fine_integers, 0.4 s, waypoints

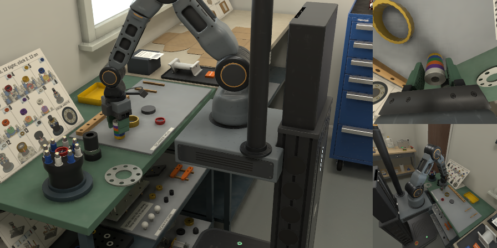R 429 98 874, 0 0 -100, -91 40 1, 47. Base. Camera -353 1289 1626, 36 -80 -47, -92 -40 -3
42935,9804,87396,17128,-26308,-77,4669,0,0,0

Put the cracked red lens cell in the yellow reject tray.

42949,11623,94486,17131,-26259,-120,4369,18,0,4
